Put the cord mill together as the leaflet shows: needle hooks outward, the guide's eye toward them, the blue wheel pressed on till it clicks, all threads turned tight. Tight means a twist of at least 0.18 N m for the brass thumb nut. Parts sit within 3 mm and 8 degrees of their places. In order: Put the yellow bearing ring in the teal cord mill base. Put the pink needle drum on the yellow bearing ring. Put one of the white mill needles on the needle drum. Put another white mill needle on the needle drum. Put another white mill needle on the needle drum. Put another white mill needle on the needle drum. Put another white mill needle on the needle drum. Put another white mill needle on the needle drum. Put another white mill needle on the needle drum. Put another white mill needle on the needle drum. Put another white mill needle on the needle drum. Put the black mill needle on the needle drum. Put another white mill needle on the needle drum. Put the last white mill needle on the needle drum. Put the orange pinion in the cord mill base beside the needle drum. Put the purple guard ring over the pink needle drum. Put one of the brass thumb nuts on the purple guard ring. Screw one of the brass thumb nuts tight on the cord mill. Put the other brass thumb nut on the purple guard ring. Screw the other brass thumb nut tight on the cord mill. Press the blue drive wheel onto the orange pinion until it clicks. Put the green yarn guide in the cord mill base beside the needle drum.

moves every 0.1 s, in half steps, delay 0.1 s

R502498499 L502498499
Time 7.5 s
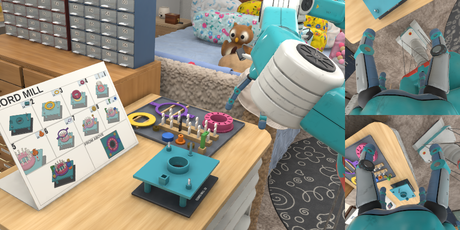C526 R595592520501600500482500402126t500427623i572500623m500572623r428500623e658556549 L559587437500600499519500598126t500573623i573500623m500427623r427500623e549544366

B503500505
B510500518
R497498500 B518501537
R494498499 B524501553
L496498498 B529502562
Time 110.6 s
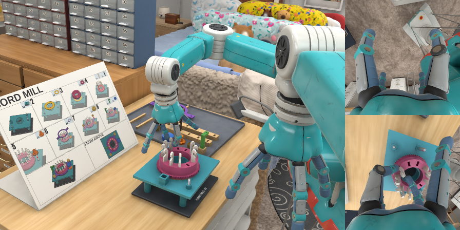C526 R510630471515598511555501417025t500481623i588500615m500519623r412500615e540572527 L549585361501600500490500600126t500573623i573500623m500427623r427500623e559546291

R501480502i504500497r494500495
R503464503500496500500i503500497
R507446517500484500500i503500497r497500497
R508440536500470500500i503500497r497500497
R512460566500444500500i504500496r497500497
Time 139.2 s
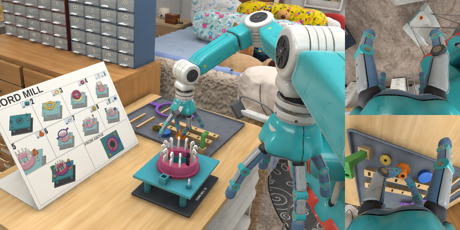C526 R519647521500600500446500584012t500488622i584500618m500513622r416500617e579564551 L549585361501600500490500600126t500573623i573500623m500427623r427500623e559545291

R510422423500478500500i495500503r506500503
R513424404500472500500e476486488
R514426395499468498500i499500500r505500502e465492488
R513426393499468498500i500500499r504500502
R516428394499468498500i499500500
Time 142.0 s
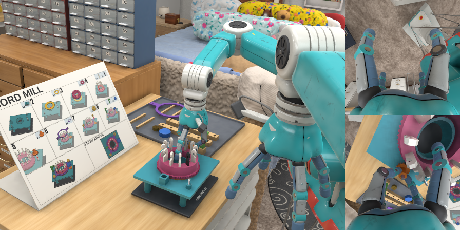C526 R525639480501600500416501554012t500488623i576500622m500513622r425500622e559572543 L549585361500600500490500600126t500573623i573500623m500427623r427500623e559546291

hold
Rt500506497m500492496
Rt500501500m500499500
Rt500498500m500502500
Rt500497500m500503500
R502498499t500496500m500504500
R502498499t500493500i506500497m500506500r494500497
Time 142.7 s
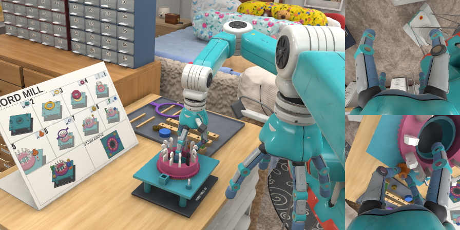C526 R525639480501600500416501554018t500485623i576500622m500516622r425500622e559572543 L549585361501600500490500600126t500573623i573500623m500427623r427500623e559546291

Ri512500494r487500493
Ri512500493r486500492
Rt500498500i511500493r487500492
Ri506500495m500501501r490500493
R502488499i506500495r493500494
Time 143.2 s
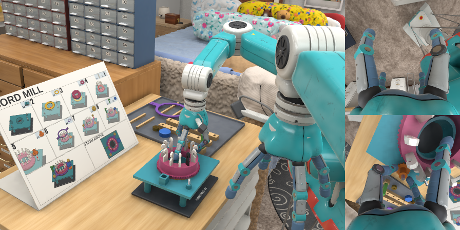C526 R525639480501600500416501554029t500479623i588500615m500521623r408500612e559572543 L549585361501600500490500600126t500573623i573500623m500427623r427500623e559546291

R502472499
R501454502r497500497
R500438504500502500500i504500497r498500498
R499432520500512500500r498500498
R495434545500526500500i504500497
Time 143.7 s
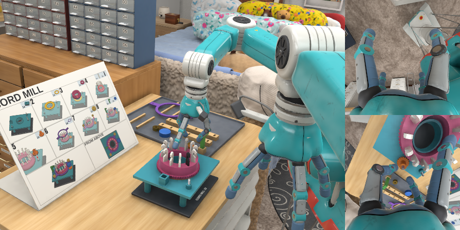C526 R525627482501600500418501557029t500479623i591500613m500521623r408500612e562566544 L549585361501600500490500600126t500573623i573500623m500427623r427500623e559546291

R492458577500544500500i503500497r498500498
R489490606500560500500i503500497r496500496
R487514622500568500500i503500497
R484526627501572502500i502500498
R484530627501572502500i504500496
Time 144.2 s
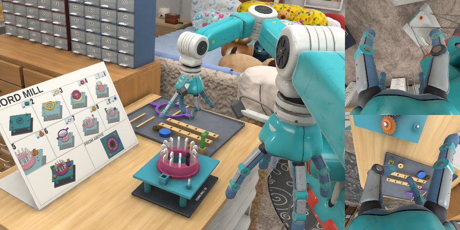C526 R521625510501600500460501592029t500479623i592500612m500521623r408500612e580559550 L549585361501600500490500600126t500573623i573500623m500427623r427500623e559546291

R485528629500572500500
R485528629500572500500
R484528627501572502500
R486528626503572501500
R486528626503572501500
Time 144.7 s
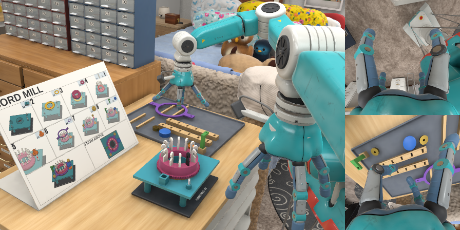C526 R516634544501600499528501596029t500479623i592500612m500521623r408500612e585559551 L549585361500600500490500600126t500573623i573500623m500427623r427500623e559546291

R486528626501572502500
R484528627501572502500e465528499
R485528618500568500500
R485528603503558501500
R492532572503542501500
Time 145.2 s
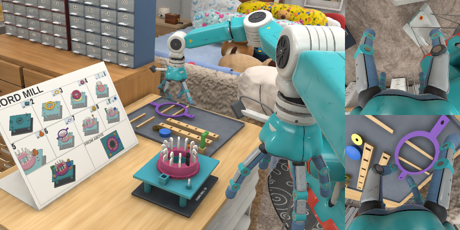C526 R511643577501600499580500560029t500479623i592500612m500521623r408500612e575568550 L549585361500600500490500600126t500573623i573500623m500427623r427500623e559546291

R497532536501520502500
R500522511502506499500
R501508502
hold
hold
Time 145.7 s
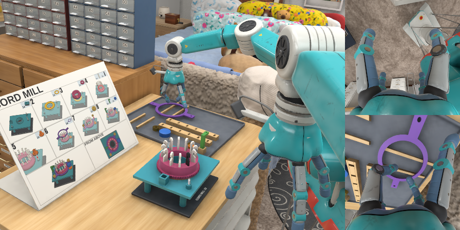C526 R511648581501600500586499552029t500479623i592500612m500521623r408500612e572572549 L549585361500600500490500600126t500573623i573500623m500427623r427500623e559546291

hold
Rt500495502i505500496m500505502r495500496
Rt500473504i507500493m500527504r493500493
Rt500442496i510500490m500558496r490500490
Rt500432483i511500489m500572480r489500489
Rt500444475i510500490m500561472r490500490
Rt500468477m500537474
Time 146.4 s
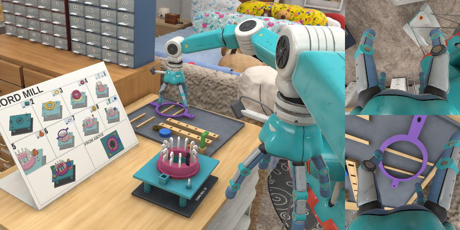C526 R511648581501600500585499552126t500418618i600500604m500580620r400500604e572572549 L549585361501600500490500600126t500573623i573500623m500427623r427500623e559546291

Rt500485485
hold
hold
R500498500t500503503i492500507m500491508r508500507
R500500500t500509506i489500509m500487510r511500509
R500502500m500489509
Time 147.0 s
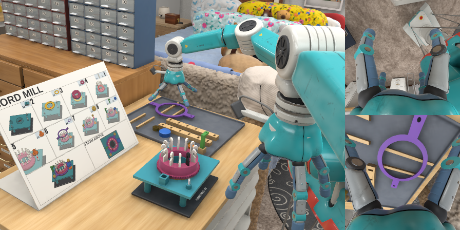C526 R510648581501600500585499552126t500400604i600500605m500600604r400500605e572572549 L549585361501600500490500600126t500573623i573500623m500427623r427500623e559546291

R500502500i493500504m500493504r507500504
R500502500i490500506m500490506r510500506
R500502500t500497495i488500508m500488508r512500508
R500502500499500503500t500505502i488500508m500489508r512500508
R500502500t500507505i495500503m500495503r505500503
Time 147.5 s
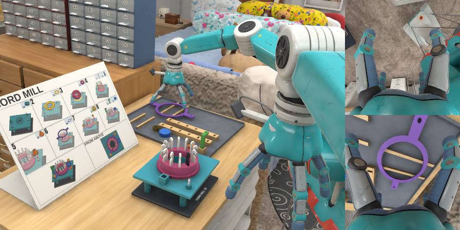C526 R510649581500600500585500552126t500407610i585500616m500584616r415500616e571573549 L549585361501600500490500600126t500573623i573500623m500427623r427500623e559546291

R500504500t500512509i496500503m500496503r504500503
R498510501t500501501i499500501r501500501
R498522501t500503501i491500504m500490504r509500504
R500532500t500505503i499500501m500499500r501500501
R503532501t500506504i494500503m500494503r506500503
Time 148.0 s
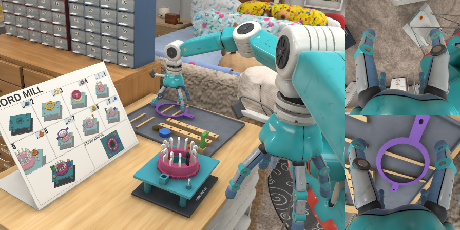C526 R510653582500600499586501552126t500415615i577500620m500576621r423500620e570576549 L549585361500600500490500600126t500573623i573500623m500427623r427500623e559546291

R501526502t500501501i503500499m500504498r497500499
R501512502t500502502m500503499
R502504499
R502498499
hold
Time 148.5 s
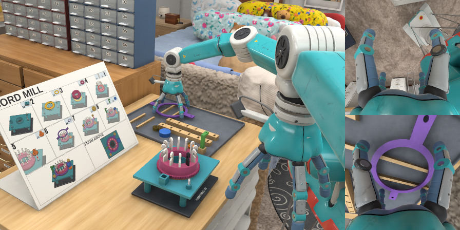C526 R510659582500600499586501552126t500421620i578500620m500578620r422500620e569578549 L549585361501600500490500600126t500573623i573500623m500427623r427500623e559546291

Rt500506503i495500503m500495503r505500503
Rt500507503
Ri494500503m500494503r506500503
Ri493500502m500493502r507500502
Ri494500501m500493502r506500501
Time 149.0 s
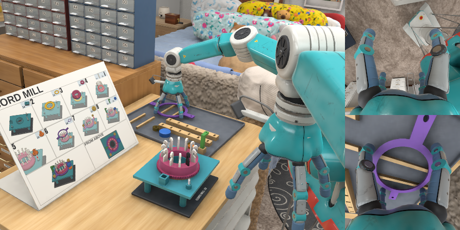C526 R510658582500600499586501552126t500428623i573500623m500574622r427500623e569578549 L549585361500600500490500600126t500573623i573500623m500427623r427500623e559546291

Rt500501500i495500500m500495501r505500500
Rt500502500i501500500m500494501r499500500
Rt500503500i501500500m500494500
Rm500494501
Rt500504501i492500502m500494502r508500502
Rt500508503i486500503m500488504r514500503
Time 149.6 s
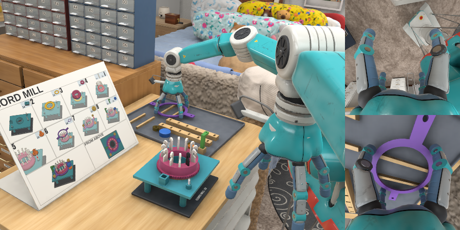C526 R510658582500600499586500552126t500430623i570500623m500570622r430500623e569578549 L549585361501600500490500600126t500573623i573500623m500427623r427500623e559546291

Ri486500503m500486504r514500503
Rt500508503m500486504
hold
R500496500m500487504
R501482497
R501466493
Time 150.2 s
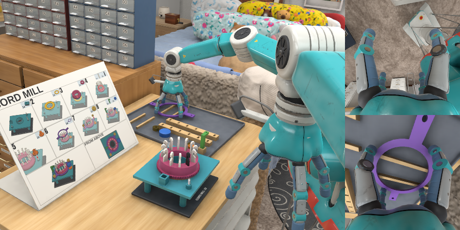C526 R510657581500600499585501552123t500431624i567500624m500568624r432500624e569577549 L549585361501600500490500600126t500573623i573500623m500427623r427500623e559546291

R504446477500504500500
R503436454500510500500t500502500i496500501r505500501
R504442419500514500500t500502499i496500500m500496500r505500500
R505452390498518501500t500496497i505500497m500507497r494500497
R505458379498520501500t500501498i504500497m500505497r495500497
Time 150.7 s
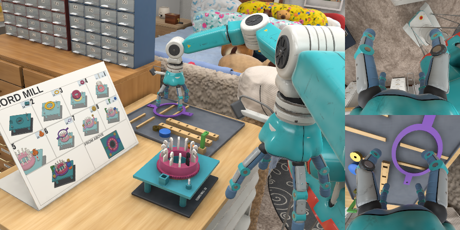C526 R511643565500600500590500543105t500438625i556500626m500557626r444500626e578565550 L549585361501600500490501600126t500573623i573500623m500427623r427500623e559546291

R504474419500514500500t500503498i503500497m500504497r496500497
R501490470t500507500i498500499r501500499
Rt500507500i496500500m500497500r504500500
Rt500505500i495500500m500496500r505500500
R502496499500500500500i495500500m500495500
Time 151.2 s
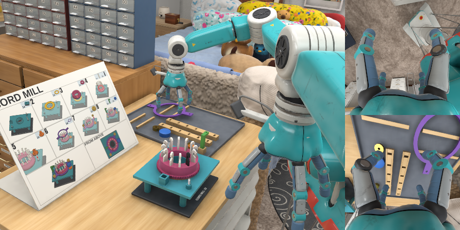C526 R511640554500600500593500538101t500445624i557500623m500559624r442500623e580563550 L549585361501600500490500600126t500573623i573500623m500427623r427500623e559546291

Ri495500500r504500500
Ri495500500m500496500r505500500
Rt500501500i495500500m500496500r505500500
Rt500502500i495500500m500495500r505500500
Rt500503500i495500500m500496500r505500500
Rt500503500i495500500m500495500r505500500
Rt500503500i495500500m500495500r505500500
Rt500503500i495500500m500495500r505500500
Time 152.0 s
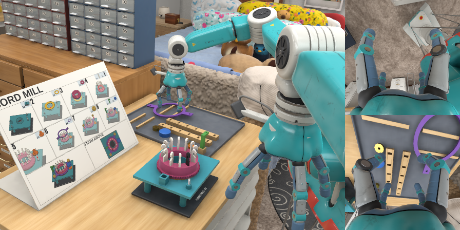C526 R511640554500600500593500538086t500450623i545500623m500549623r453500623e580563550 L549585361501600500490500600126t500573623i573500623m500427623r427500623e559546291

Rt500503500i495500500m500495500r505500500
Rt500504500i495500500m500495500r505500500
Rt500504500i495500500m500495500r505500500
Rt500504500i495500500m500495500r505500500
Rt500505500i495500500m500495500r505500500
Rt500505500i495500500m500495500r505500500
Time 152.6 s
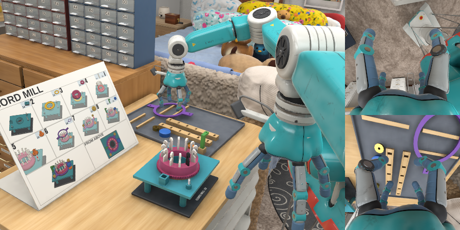C526 R511640554500600500593500538072t500456623i538500623m500541623r461500623e580563550 L549585361501600500490500600126t500573623i573500623m500427623r427500623e559546291

Rt500505500i495500500m500495500r505500500
Rt500505500i495500500m500495500r505500500
Rt500505500i495500500m500495500r505500500
Rt500505500i495500500m500495500r505500500
Rt500505500i495500500m500495500r505500500
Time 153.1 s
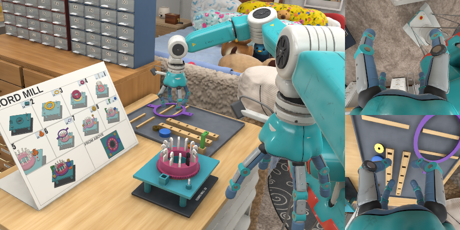C526 R511640554500600500593500538058t500463623i531500623m500535623r467500623e580563550 L549585361501600500490500600126t500573623i573500623m500427623r427500623e559546291

Rt500506500i495500500m500495500r505500500
Rt500506500i495500500m500495500r505500500
Rt500506500i495500500m500495500r505500500
Rt500506500i495500500m500495500r505500500
Rt500506500i495500500m500495500r505500500
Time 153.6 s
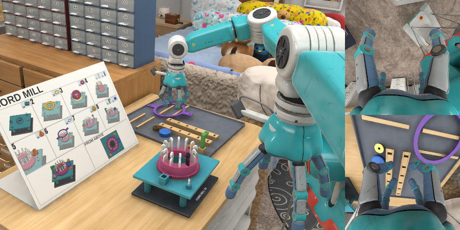C526 R511640554500600500593500538043t500472623i524500623m500528623r474500623e580563550 L549585361501600500490500600126t500573623i573500623m500427623r427500623e559546291

Rt500506500i495500500m500495500r505500500
Rt500506500i495500500m500494500r506500500
Rt500506500i495500500m500494500r506500500
Rt500506500i495500500m500494500r506500500
Rt500506500i495500500m500494500r506500500
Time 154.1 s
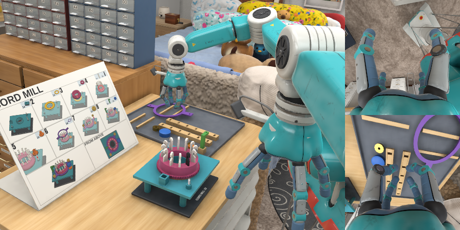C526 R511640554500600500593500538026t500481623i518500623m500520623r482500624e580563550 L549585361501600500490500600126t500573623i573500623m500427623r427500623e559546291

Rt500506500i495500500m500494500r506500500
Rt500506500i495500500m500494500r506500500
Rt500506500i494500500m500494500r506500500
Rt500506500i494500500m500494500r506500500
Rt500506500i494500500m500494500r506500500
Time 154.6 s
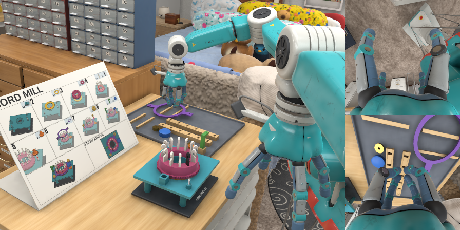C526 R511640554500600500593500538009t500490624i511500624m500513624r489500624e580563550 L549585361501600500490500600126t500573623i573500623m500427623r427500623e559546291

Rt500506499i494500499m500494499r507500499
Rt500503499i498500499m500497499r503500499
R500488506500504500500t500490499i510500499m500509499r490500499
R500474515500508500500t500484499i519500499m500518499r481500499
R495484552501528497500t500475500i526500500m500525500r474500499
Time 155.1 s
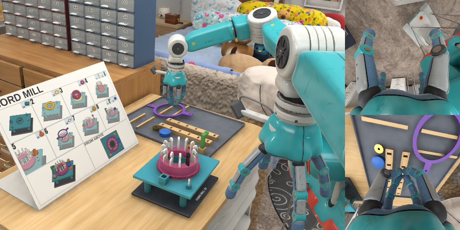C526 R511638556500600500594500535016t500485623i514500623m500515623r486500623e581562550 L549585361501600500490500600126t500573623i573500623m500427623r427500623e559546291

R491510594500552496500t500472500i529500500m500529500r470500500
R490532608500560494500t500470500i530500500m500530500r470500500
R491536601500556494500t500470500i530500500m500530500r470500500
R493534574500540496500t500471500i530500500m500530500r470500500
R498532538501520497500t500474498i530500497m500529497r470500497
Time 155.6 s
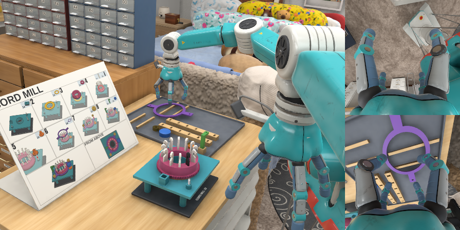C526 R508645580505600499599495489102t500442624i556500624m500557624r444500624e568574548 L549585361500600500490500600126t500573623i573500623m500427623r427500623e559546291

R501526513t500481497i522500496m500522496r478500496
R501512504502502499500t500488496i513500496m500513496r487500496
Rt500493497
hold
Rt500499499r499500499
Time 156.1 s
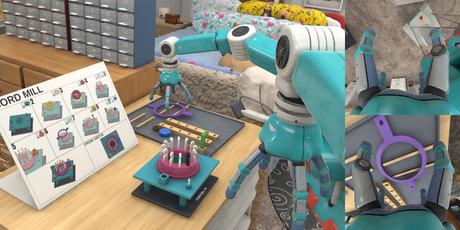C526 R508649582506600499599494486126t500421620i578500620m500578620r422500620e566577547 L549585361500600500490500600126t500573623i573500623m500427623r427500623e559546291

hold
hold
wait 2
R500500500498486501500
R500502500498468501500
R500506500496446500500
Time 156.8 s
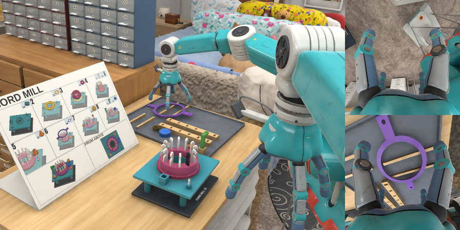C526 R508649582506600499600494497126t500421620i578500620m500578620r422500620e566577547 L549585361501600500490500600126t500573623i573500623m500427623r427500623e559546291

R500508500492428497500
R500510500492426497500
R500512500494434496500
R500522500497456497500
R499530498499480498500
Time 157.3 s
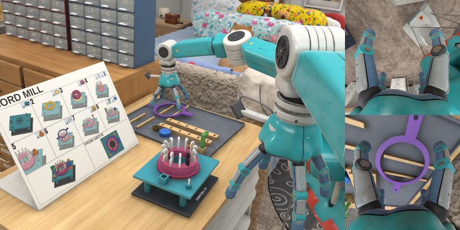C526 R507653582509600497585493553126t500421620i578500620m500578620r422500620e561582545 L549585361500600500490500600126t500573623i573500623m500427623r427500623e559546291

R500530500500494500500
R502522499
R503510501
hold
R500498500
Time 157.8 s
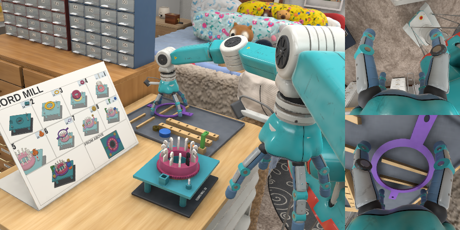C526 R507659582510600497583494555126t500421620i578500620m500578620r422500620e560585544 L549585361501600500490500600126t500573623i573500623m500427623r427500623e559546291

hold
Rt500505503i495500503m500495503r503500502
Rt500506503i494500503r504500502
Ri494500503m500494503r504500503
Ri494500501m500494501r504500502
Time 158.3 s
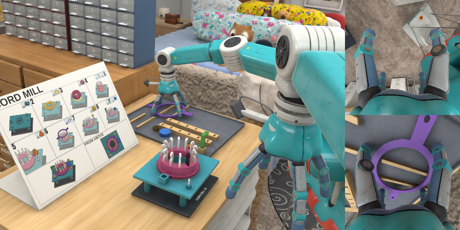C526 R507659582510600497583493555126t500426622i574500623m500574622r424500621e560585544 L549585361501600500490500600126t500573623i573500623m500427623r427500623e559546291

Ri495500501m500494501r504500502
Rt500501501i495500500m500495500r506500501
Rt500503501i495500500m500495500
Rt500504500i500500501m500500501r501500500
Rt500502501i496500502m500496502r505500502
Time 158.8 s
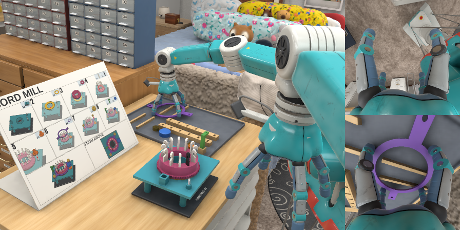C526 R507659582510600497583494555126t500428623i570500623m500570622r428500622e560585544 L549585361501600500490500600126t500573623i573500623m500427623r427500623e559546291

Rt500505502i489500503m500489503r511500504
Rt500506503i485500503m500484503r514500504
Rm500486503
Ri488500503m500488503
Rt500507502
R500496500
R502490499i487500503
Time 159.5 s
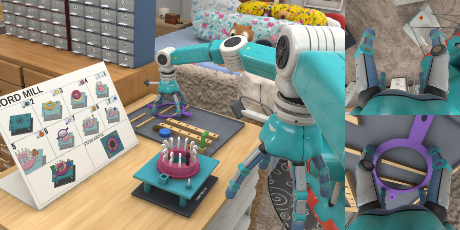C526 R507659582510600497583494555126t500429624i569500623m500568623r429500623e560585544 L549585361501600500490500600126t500573623i573500623m500427623r427500623e559546291

R502482499
R503470501
R501462502
R500464500
R502474499
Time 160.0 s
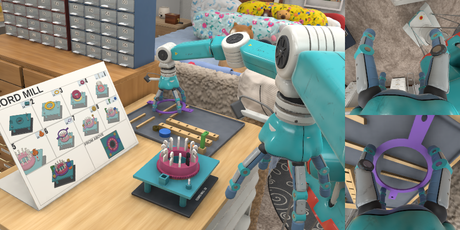C526 R507652582509600497583494555126t500429623i569500623m500568623r429500623e562581545 L549585361501600500490500600126t500573623i573500623m500427623r427500623e559546291

R503484501
hold
hold
R502496499
hold
hold
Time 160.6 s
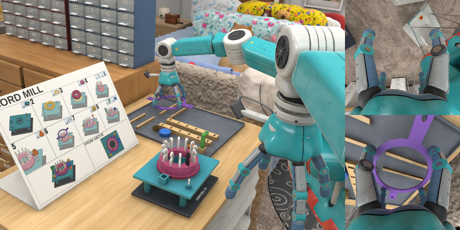C526 R507650582510600497583493555126t500429623i569500623m500568623r429500623e562580545 L549585361501600500490500600126t500573623i573500623m500427623r427500623e559546291

hold
R501480497
R501462493500502500500
R503446471501506502500
R504440440501510502500
R507448406499516503500
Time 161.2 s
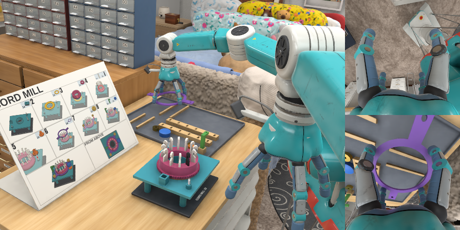C526 R508641577509600498585493553126t500429623i569500623m500568623r429500623e569572548 L549585361501600500490501600126t500573623i573500623m500427623r427500623e559546291

R510462380499522503500
R509470367499524503500
R508472365499524503500
R508472365499524503500
R509472367499524503500
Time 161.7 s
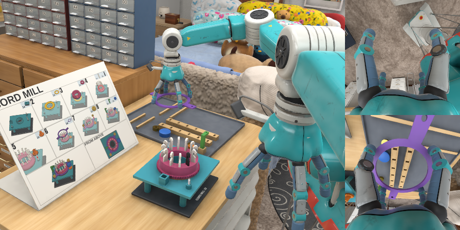C526 R510632544506600497594495535126t500429623i569500623m500568623r429500623e578562550 L549585361501600500490501600126t500573623i573500623m500427623r427500623e559546291

R509470367499524503500t500506502i487501503r513501504e491488495
R508470365501524502500
R508470365501524502500
R509472367501526502500
R509470367501526502500
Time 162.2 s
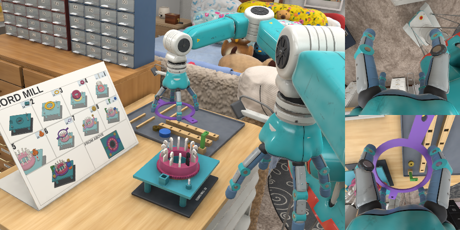C526 R513624508503600498599497513126t500429623i569500623m500568623r429500623e571562547 L549585361501600500490501600126t500573623i573500623m500427623r427500623e559545291

R511470366501524502500e426510467
R511470366501524502500e417506456
R510474371501524502500e413504445
R508494387501522502500
R506514409500516500500i487501503r513501504
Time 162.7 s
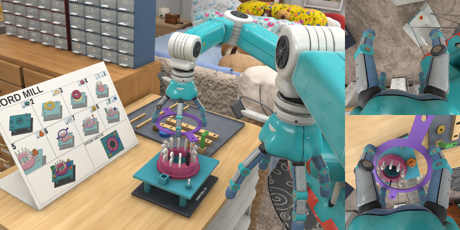C526 R516618472500600500600500491126t500429623i569500623m500568623r429500623e549564534 L549585361500600500490501600126t500573623i573500623m500427623r427500623e559546291

R504526447500510500500i487501503r513501504
R501528482i487501503r513501504
R504518499i487501503r513501503
Ri487501503r513501503
Ri487501503r513501503
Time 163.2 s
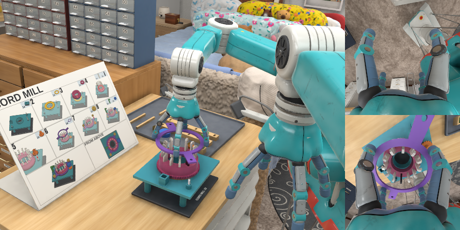C526 R517624463500600500599500484126t500429623i569500623m500568623r429500624e544568530 L549585361500600500490500600126t500573623i573500623m500427623r427500623e559546291

Ri487501503r513501504
Ri487501503r513501504
R500498500i487501503m501488503r513501504
Ri487501503m501488503r513501504
Ri487501503m501488503r513501503
Ri487501503m501488503r513502503
Ri487502503m501488503r513502503
R503498501i487502503m501488503r513502503
R503510501499500503500i487502503m501488503r513502504
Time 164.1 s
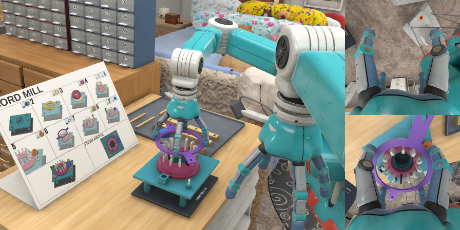C526 R516624463500600500599500484126t500429623i569500623m500568623r429500623e544568530 L549585361501600500490500600126t500573623i573500623m500427623r427500623e559546291

R503522501498500505500i487502503m501488503r513502504
R503532501i487502503m501488503r513502504
R503538501i487502503m501487503r513502504
R502536499i487502503m501487503r513502503
R502526499i487502503m501487503r513502503
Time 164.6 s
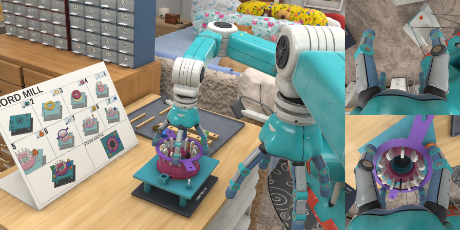C526 R517632463498600499599502484126t500429623i569500623m500568623r429500624e544572531 L549585361501600500490500600126t500573623i573500623m500427623r427500623e559546291

R502514499i487502503m501487503r513502503
Ri486502503m501487503r513502504
Ri486502503m501487503r513502504
Ri486502503m501487503r513502504
Ri487502503m501487503r513502504
Ri487502503m501487503r513502503
